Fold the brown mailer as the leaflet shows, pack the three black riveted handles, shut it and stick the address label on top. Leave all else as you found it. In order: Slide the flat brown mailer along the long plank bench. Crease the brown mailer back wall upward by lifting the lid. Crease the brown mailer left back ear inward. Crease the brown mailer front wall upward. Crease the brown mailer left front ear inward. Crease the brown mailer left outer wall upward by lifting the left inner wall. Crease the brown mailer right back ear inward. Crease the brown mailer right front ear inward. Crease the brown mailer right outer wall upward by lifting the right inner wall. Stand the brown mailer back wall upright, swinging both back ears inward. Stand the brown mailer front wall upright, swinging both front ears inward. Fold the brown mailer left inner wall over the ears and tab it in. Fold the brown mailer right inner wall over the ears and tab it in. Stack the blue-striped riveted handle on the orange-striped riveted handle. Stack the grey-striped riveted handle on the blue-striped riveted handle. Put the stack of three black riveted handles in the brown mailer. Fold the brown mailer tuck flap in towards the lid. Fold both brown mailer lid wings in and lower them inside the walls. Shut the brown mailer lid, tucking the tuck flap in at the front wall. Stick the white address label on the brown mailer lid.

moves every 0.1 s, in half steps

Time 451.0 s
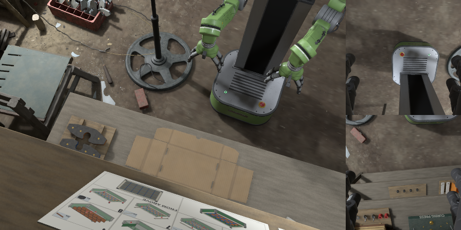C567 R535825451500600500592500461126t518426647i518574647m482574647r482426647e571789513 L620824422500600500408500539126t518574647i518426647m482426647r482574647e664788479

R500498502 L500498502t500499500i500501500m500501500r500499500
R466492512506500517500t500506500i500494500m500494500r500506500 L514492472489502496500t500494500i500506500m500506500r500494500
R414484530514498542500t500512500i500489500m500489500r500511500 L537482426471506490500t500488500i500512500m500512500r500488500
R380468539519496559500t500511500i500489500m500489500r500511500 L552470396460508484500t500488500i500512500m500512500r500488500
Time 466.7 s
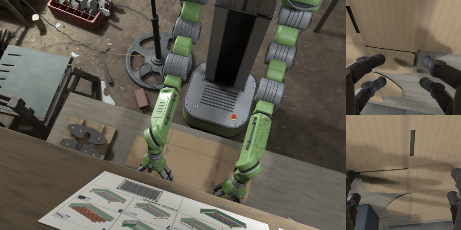C567 R476843322491590457595494468126t518425647i518574647m482574647r482426647e503786423 L548842297473589463594515468049t518532646i518467647m482467647r482533647e591785392

R538500559t501502500 L525506567
R543500564 L532506574
R542500562 L538506571t502502501
R544500560t501502501 L541506566
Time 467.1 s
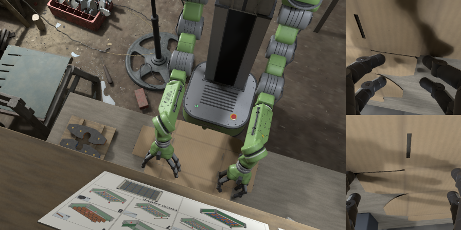C567 R485843334491589456595494469126t518425646i518574647m482574647r482426647e508799434 L555842311473588462594515468050t519533646i518467647m482467647r482533647e596798405

R546500558t501502501 L546506561
R549500555 L550508559t501502501
R549500551t501503501 L552508557
R550500547 L551508553
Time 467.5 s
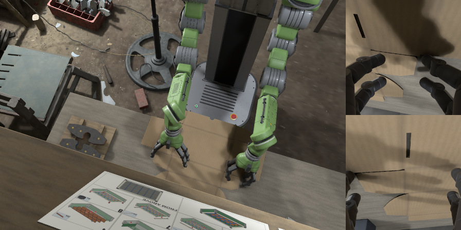C567 R494843345491589456595494469126t519425646i518574647m482574647r482426647e513806445 L564842322473588462594515468049t519532647i518467647m482467647r482533647e602805416

R545500539t501503501 L545508543
R537500529 L538508532t500503501
R521500515 L524508521
Lt500504500
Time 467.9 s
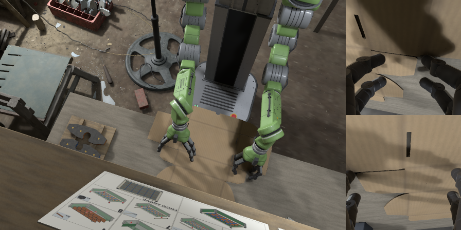C567 R500843350492590456595494469126t519426646i518574647m482574647r482426647e517809451 L571842327473588462594515468049t518532647i518467647m482467647r482533647e606808422

Rt500503501
hold
R500498502t500502501i500497500m500497500r500503500 L503504504
R500482500t500501500i500492500m500492500r500508500 L502488502
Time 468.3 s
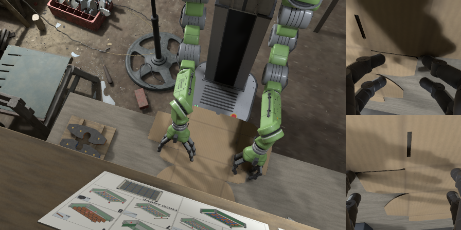C567 R500843350492590457595494469126t519426647i518572647m482572647r482428647e517809451 L571842327473589462594515468050t518533646i518467647m482467647r482533647e606808422

R500462498i500488500m500488500r500512500 L500468500t501504501
R500444500i500489500m500489500r500511500 L500446500t500501501
R501444504i500489500m500489500r500511500 L501442506t500498500
R501462504i500489499m500489499r500511499 L501460506
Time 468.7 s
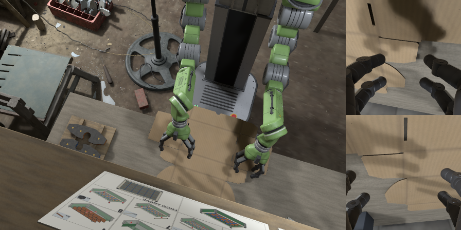C567 R501832350492590456595493468115t519427646i518558647m482558647r482442647e516805449 L571832327473589462594515468051t519535647i518467647m482467647r482533647e606805421

R501484504i500489499m500489499r500511499
Ri500489500m500489500r500511500
Ri500488500m500488500r500512500
Rt500513502i500488500m500488500r500512500
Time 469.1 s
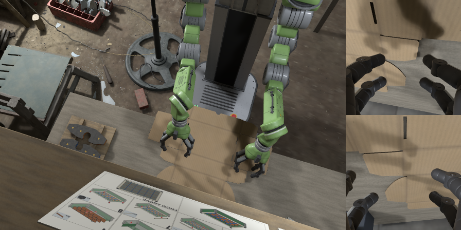C567 R501832350492590456595493469101t519427647i518544646m482544646r482456647e516804448 L571832327473589463594515468051t519534647i518467647m482467647r482533647e606804421

Rt499507500i500499500m500499500r500501500
Rt499510499i500498500m500498500r500502500 L501496504
R498500502t500509499
Rt500514500 L500496502
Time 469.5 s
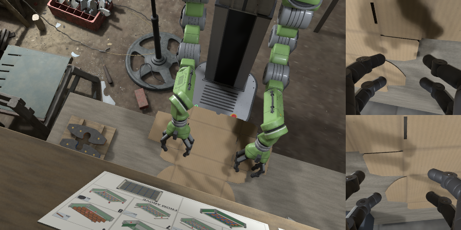C567 R500832350492590456595493469084t518442647i518541646m482541646r482459646e516804448 L571832327473589463594515468051t519534647i518467647m482467647r482533647e606804421

Rt500517500
R500498502t500510500i500496500m500496500r500504500
Rt500517499i500477496m500477496r500523496
Rt500527495i500461488m500461488r500539488
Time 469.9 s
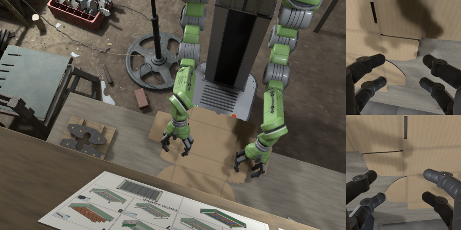C567 R500832350492590456595493469053t518460646i518529645m482529645r482471645e516804448 L571832327473589463594515468051t519534647i518467647m482467647r482533647e606804421

Rt500502500i500505501m500505501r500495501
Rt500499500i500513503m500513503r500487503 B493500501
Rt500488502i500526505m500526505r500474505 B483500503
Ri500512501m500512501r500488501 B477500504
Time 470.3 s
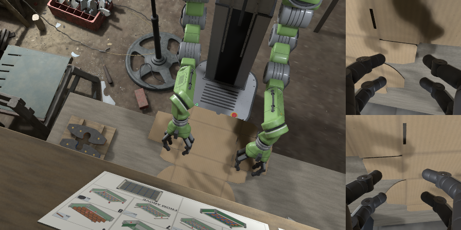C567 R502833353492590457595493469057t518462646i518536646m482536646r482464646e517804451 L573832330473589463594515469051t519534647i518467647m482467647r482533647e607804424

B483500503
hold
hold
R494512485502502500500
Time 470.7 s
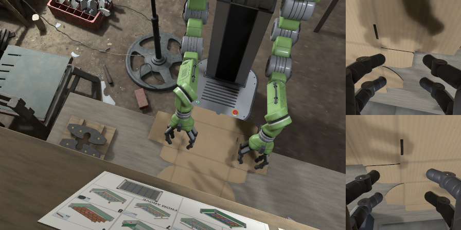C567 R504831357492590456595493469063t518460646i518539647m482539647r482461647e519804455 L575831335473589462594515469051t519534647i518467647m482467647r482533647e609804428

hold
hold
R504490514
hold
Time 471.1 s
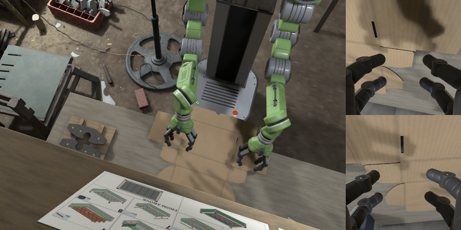C567 R504832356492590456595493469063t518460646i518539647m482539647r482461647e519804455 L575831334473589462594515469051t519534647i518467647m482467647r482533647e609804428

hold
hold
hold
R541502532500500502500 L492498473506488515500
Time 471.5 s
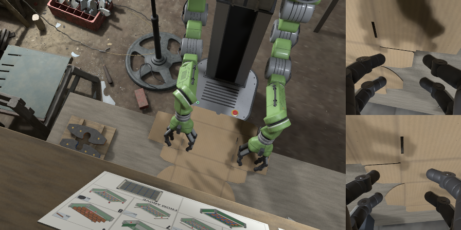C567 R504832356492590456595493468063t518460646i518539647m482539647r482461647e519804455 L574832333473589463594516470051t519534647i518467647m482467647r482533647e609804427

R585504568501500504500 L486494446510478529500
R606504583501500504500 L484492432514472536500
R605506581503500504500 L484492432514472536500
R603508579503500504500 L481494430514470536500
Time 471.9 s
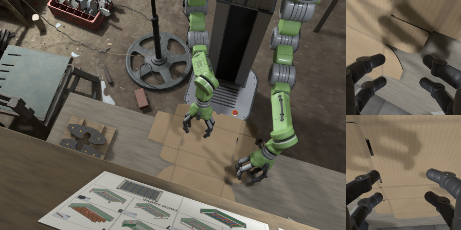C567 R526833373489590457595497468063t518460646i518539647m482539647r482460647e527809468 L570831319458584465591542491051t519534647i518467647m482467647r482533647e609798416

R601510578503500506500 L479496430514470536500
R596514574 L479496430514470536500
R587520568504500501500 L480496432512472537500
R556534548 L479504440509476533500
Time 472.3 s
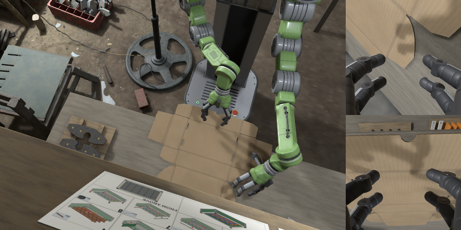C567 R545837387486590458595500468063t518460646i518539647m482539647r482460647e532811479 L565830304445575464577563514051t519534647i518467647m482467647r482533647e610791405

R524546525504500499500 L477514453506480529500
R505546509504500499500 L475524471503488520500
R501536504 L478528489498496510500
R498530502 L486520500
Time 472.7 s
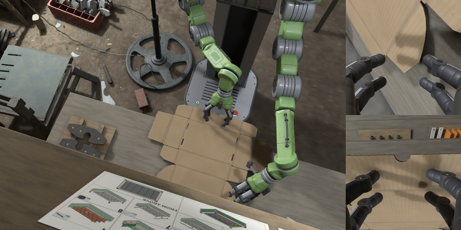C567 R546846388486591460595500468063t518460646i518539646m482539647r482460647e531814482 L561835299438569462567571520050t519534647i518467647m482467647r482533647e610790400

R499528504
R499518504
R500506502i500501500 L496498503
L480498501497500507500
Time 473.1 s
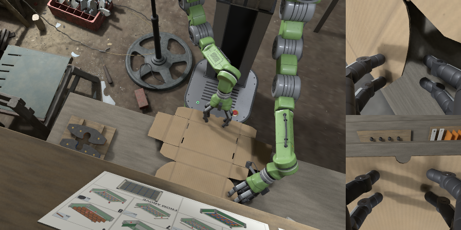C567 R546849388486591460595500468063t518460646i518539646m482539647r482460647e531815483 L560836299438568461567572519050t519534647i518467647m482467647r482533647e610791400

L463498497496502511500
L457496496494502513500
L459496496494502511500
L474498500497500507500
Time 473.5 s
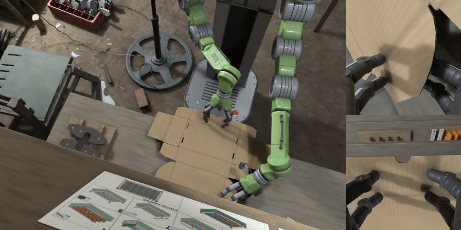C567 R546849388487591460595500468063t518460646i518540646m482539647r482460647e531815483 L552835298432561460561578515050t519534647i518467647m482467647r482533647e607792399

L490496501499500504500
Ri500501501
hold
R500496502 L500498502
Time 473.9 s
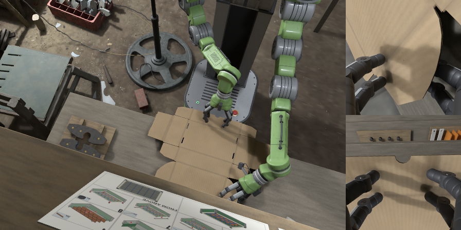C567 R546849388487591460595500468064t518460646i518540647m482539647r482460647e531815483 L551835298431560459560579515050t519534647i518467647m482467647r482533647e607792399

R501484504
R501470504498500500500
R499462504
R498460498494500503500 Lt499499500
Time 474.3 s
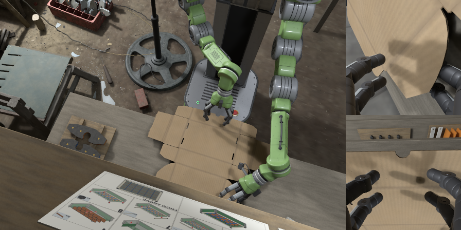C567 R546843389486590459595500468064t518460646i518540647m482539647r482460647e531814483 L551835297431560459560579515051t519534647i518467647m482467647r482533647e607792399

R491458479487500506500i500500499
R485456456477500508500
R476470433467500511500
R471488417459500512500
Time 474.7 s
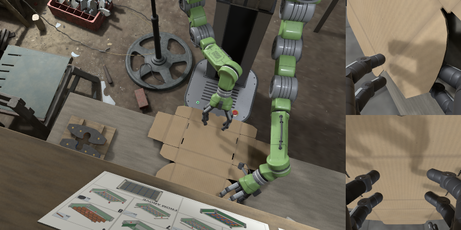C567 R542836377481580444595500468064t518460646i518540646m482539647r482460647e532814481 L551835297431560459560579515050t518533647i518467647m482467647r482533647e607792399

R468502410456500515500
R468506412456500515500 Lt501499499
R474518433465500511500
R484530460475500508500
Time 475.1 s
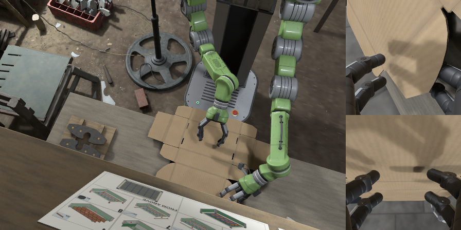C567 R537838360474562425595500468064t518460646i518540646m482539647r482460647e532820478 L551835297431560459560578515049t519533646i518467647m482467647r482533647e607792399

R491538481
R497538494492500503500
R498530500
Ri500500501 L496496503498502500500t500499500
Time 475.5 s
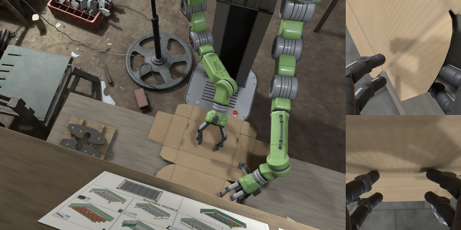C567 R536842358474557422595500468064t518460646i518539646m482539647r482460647e531822480 L551835298431560459560579515050t519534646i518467647m482467647r482533647e607792399

R496518503 L483502507497516505500t500499501
L470504513491532509500
Ri500502501 L470492515483538511500t499498500
Ri500502502 L478474517473540506500t499497500
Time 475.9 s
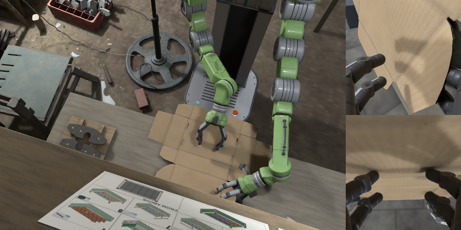C567 R536842358474556422595499468063t518459646i518538646m482539647r482460647e531822480 L546835300420552470556583495051t518535647i518467647m482467647r482533647e607789395

L489454522461544498500
Ri500503502 L498440527452548489500t500496500
L507438531447548484500
Rt501501500i500504501 L512446539447548482500
